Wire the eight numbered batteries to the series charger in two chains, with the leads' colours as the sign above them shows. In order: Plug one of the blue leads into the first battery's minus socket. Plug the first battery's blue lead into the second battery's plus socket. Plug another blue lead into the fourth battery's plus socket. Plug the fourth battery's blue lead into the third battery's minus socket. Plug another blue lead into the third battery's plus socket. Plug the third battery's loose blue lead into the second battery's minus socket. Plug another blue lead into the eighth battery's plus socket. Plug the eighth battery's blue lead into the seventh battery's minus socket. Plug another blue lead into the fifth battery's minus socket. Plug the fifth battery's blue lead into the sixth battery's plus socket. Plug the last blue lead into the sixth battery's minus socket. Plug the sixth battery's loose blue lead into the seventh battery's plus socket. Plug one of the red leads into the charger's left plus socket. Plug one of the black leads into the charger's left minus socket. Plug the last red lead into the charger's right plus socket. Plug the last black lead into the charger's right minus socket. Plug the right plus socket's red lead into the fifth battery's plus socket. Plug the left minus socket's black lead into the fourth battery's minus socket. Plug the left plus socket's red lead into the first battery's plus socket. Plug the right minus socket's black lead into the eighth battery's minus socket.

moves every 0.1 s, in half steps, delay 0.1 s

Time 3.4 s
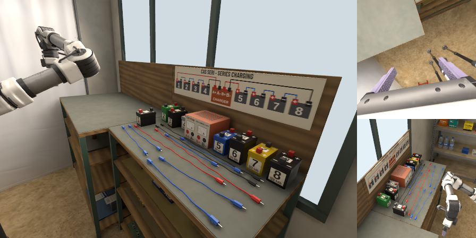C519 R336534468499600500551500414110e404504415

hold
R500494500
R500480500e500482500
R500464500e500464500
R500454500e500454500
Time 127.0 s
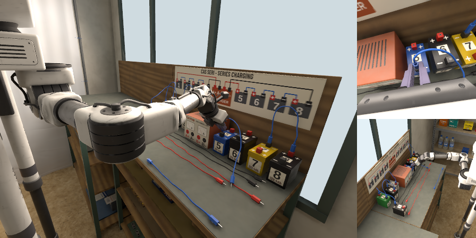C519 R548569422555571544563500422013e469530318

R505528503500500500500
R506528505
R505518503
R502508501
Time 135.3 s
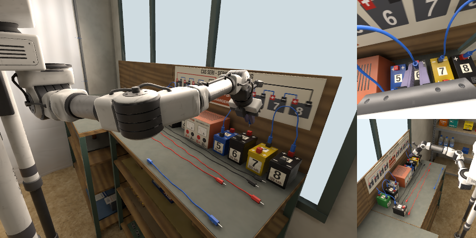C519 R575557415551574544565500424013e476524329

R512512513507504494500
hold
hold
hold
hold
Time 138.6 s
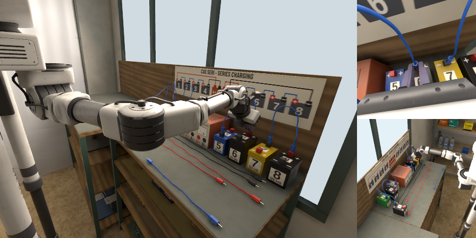C519 R577567418555571545563500422013e478531330

hold
hold
R498502501500500500500
R495496497
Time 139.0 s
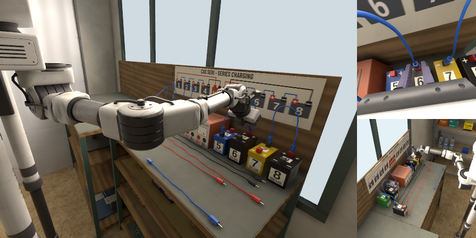C519 R577566417555571545563500422025e477531330

R487488491500500500496
R475476480499504502500e484476475
R464472471496510507500e484460475
R455478467489516514500
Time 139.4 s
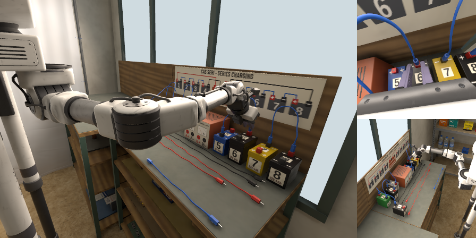C519 R573563415555572543561500421021e476529327

R448486465487522518500
R444500464486524523500
R444506464486526525500
R442510467487528527500e494460500
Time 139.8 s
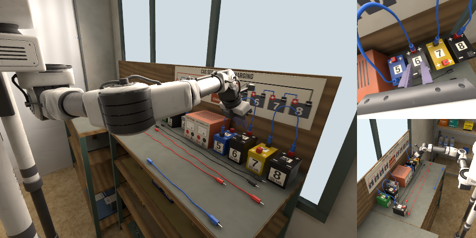C519 R562560407550582528548501413021e473520324

R441512469487528527500e494460502
R440514472489528528500e494468502
R440516472491526528500e497478503
R440516474491526528500e496482501
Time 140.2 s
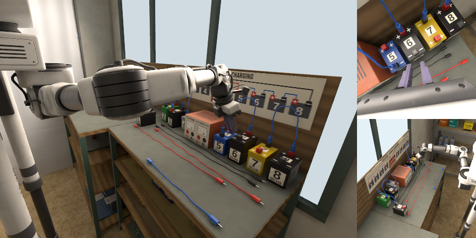C519 R550563401538592512530501405021e471513323

R438516474493528527500e496486499
R437518477494528529500e498492501
R439518478496528530500e497498497
R440516480498526530500e496498495
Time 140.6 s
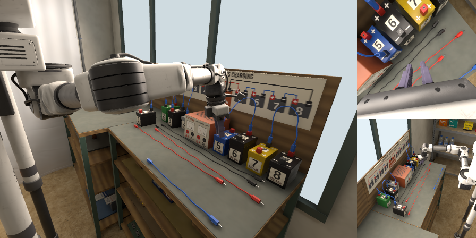C519 R537566396520598502510500401021e470510323

R438518481500526529500
R436518481500526529500
R437520483502528529500
R439518484502528529500
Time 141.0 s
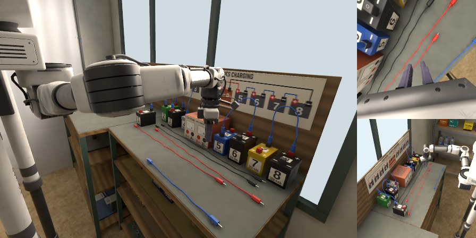C519 R524570392500600500491500400021e469510321

R437518485504528528500e486512479
R438518487506528527500e483512476
R438520487508528527500e478522469
R438520489510526528500e478526469
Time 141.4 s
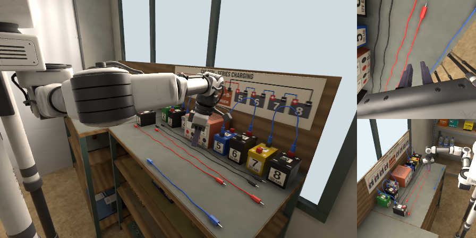C519 R512573389481598506471500404021e466513316

R437520491510526528500
R438520493512526526500
R438520493514528525500
R438520493514528525500
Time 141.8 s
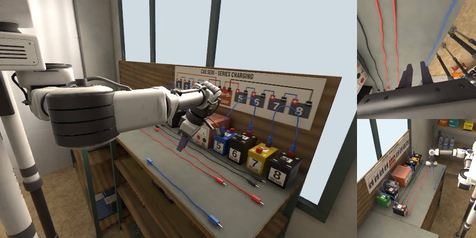C519 R499578387466592518453500412021e460519309

R438522495516528525500
R439524499517526522500e451536460
R440524501517526522500e446540459
R443524504517526522500e446544464
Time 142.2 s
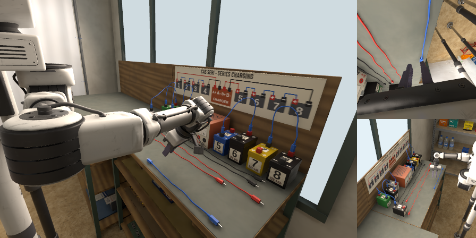C519 R486582387456582536437500422021e451527300

R450524506518526520500
R463520509515520514500
R477514507509512510500
R489508505
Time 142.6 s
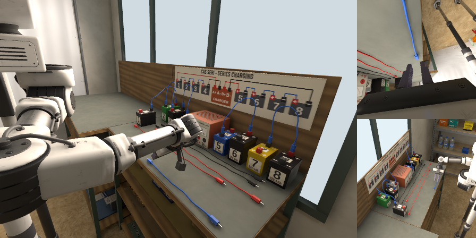C519 R477587388454572552425500434021e440536294

R496502501502502501500
R500500500
hold
hold
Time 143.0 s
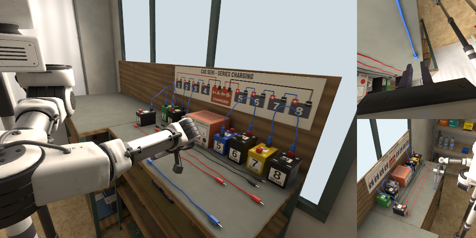C519 R476587388454570554424500435021e438538293

hold
R500502500
hold
R500502500
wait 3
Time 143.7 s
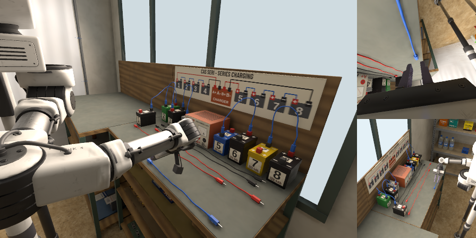C519 R476588388454570554424500435021e438539293

R491514511
R481528522
R472542533
R471546536499502498500
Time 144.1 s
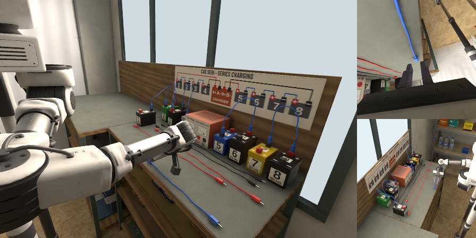C519 R473592391454570554424500435021e439540293

R475538530
R485522519
R494510508
R499504502
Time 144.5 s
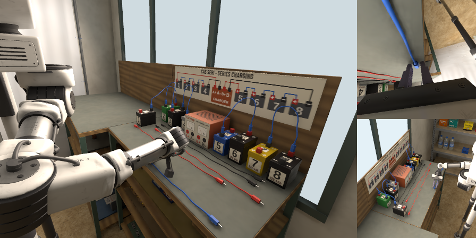C519 R469598397454571554424500435021e439544294

hold
R500500500500500500479
hold
hold
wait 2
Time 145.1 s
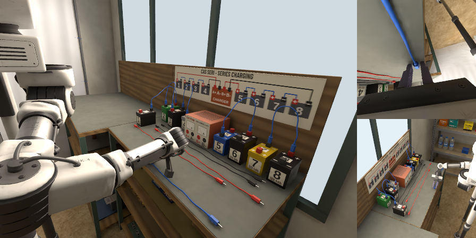C519 R469599397455571554424500436017e440545294

hold
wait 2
R504494499498496499500
R511484501492492494500
R523472502488484489500
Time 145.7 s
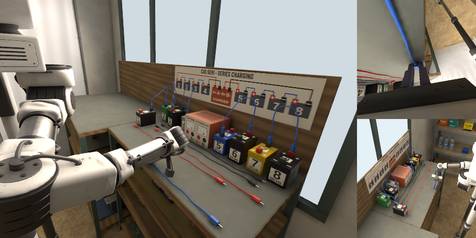C519 R469598397454572552425500434013e440544294

R534464503485478484500e554444528
R542460502482474480500e561438536
R547462503481472478500
R551466504483472478500
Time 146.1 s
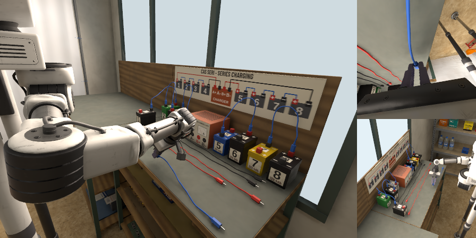C519 R477590397456582536436500423013e450534300

R556466505483472478500
R556468505484472475500e541444540
R556470505486472475500
R555470503488472474500
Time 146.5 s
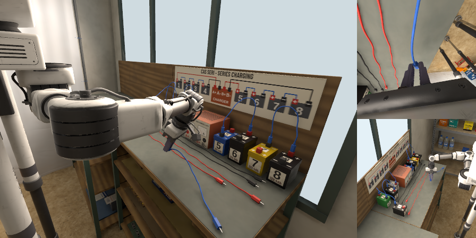C519 R488584398466592518453500412013e461523309

R557470502488474474500
R557472502490474474500
R557472504492472473500
R559474504492472473500
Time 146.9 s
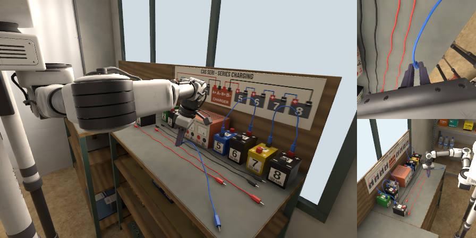C519 R500577399481598506471500404013e466515315

R559474504494472471500e508470521
R558474506495472470500e504472515
R559472504498472471500e501478510
R559474504498472473500
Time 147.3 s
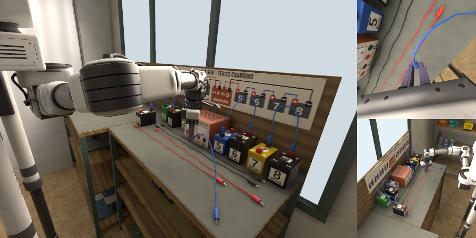C519 R512572400500600500491500400013e468510320

R560476505500474471500
R560476505502474470500
R562474505504472472500
R562476505504472472500e493500492
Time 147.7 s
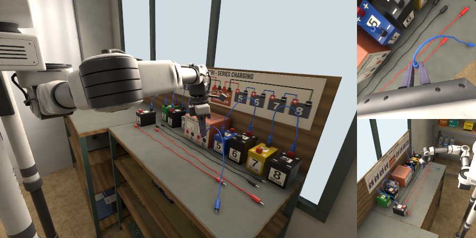C519 R524567400520598502511500401013e468508320

R562478505504472472500e493502490
R562478505506472471500e492510486
R562478505509472472500e493520483
R562478507511472474500e493524483
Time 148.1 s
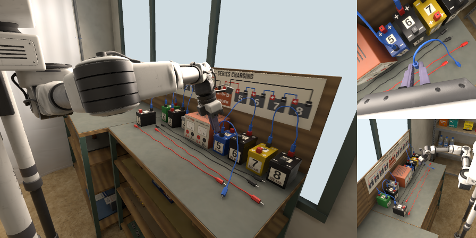C519 R537562401538592512531500405013e466509318

R563480509511472474500
R563484509513474473500
R563486509514474475500
R561492509514474475500
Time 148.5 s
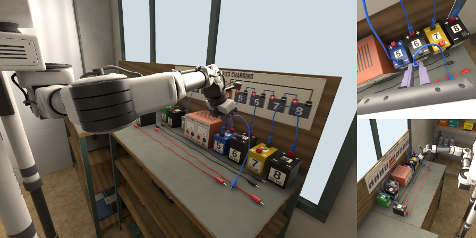C519 R550558403550582528549500413013e466516315

R555498511514474477500e503550495
R542504509512480484500e501542496
R526506505509488489500e499528496
R512504505
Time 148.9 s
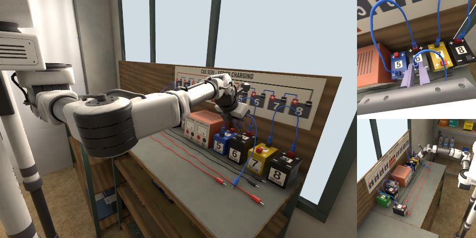C519 R561558405554572543562500422013e466525314

hold
R500500500500500500500
hold
R500502500
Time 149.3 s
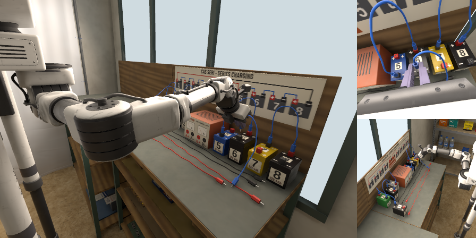C519 R561559405555571545563500422013e466527314

R500510500
R499518498
R499520498
R500518500
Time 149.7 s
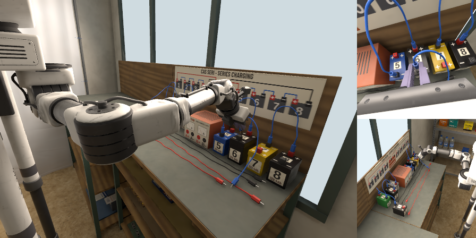C519 R561561405555571545563500422013e466528314

R500518500
R500516500
R500510500
R500508500
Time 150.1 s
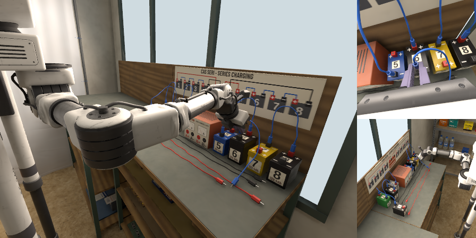C519 R561564405555570545563500422013e466530314

hold
hold
hold
R500510500
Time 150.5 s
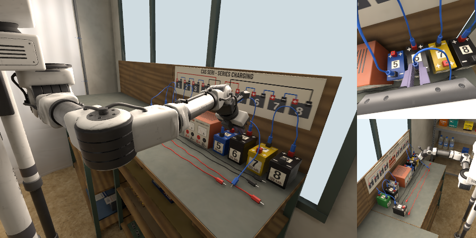C519 R561565405555570545563500422013e466531314

R501518502
R502524501
R505528503
R505528503
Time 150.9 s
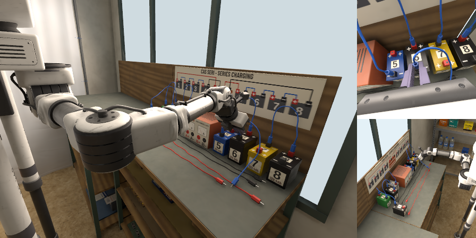C519 R561566405556570545563500422013e466532313

R503518503
R502510501e503496503
R500500500e502488499
R500498500e501490502
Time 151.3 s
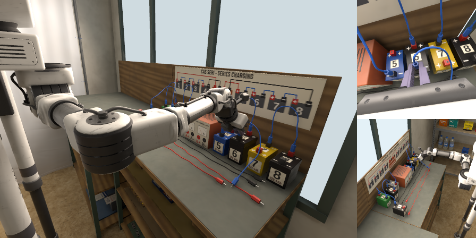C519 R561567405556570545563500422013e466532313

Re503494503
hold
hold
R500498500500498500512
hold
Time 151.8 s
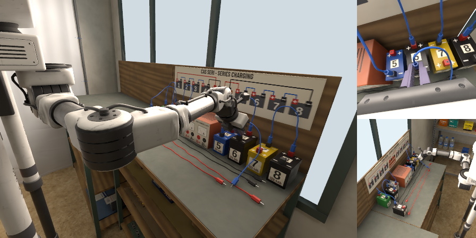C519 R561567405555571544563500422013e466531314

hold
hold
hold
hold
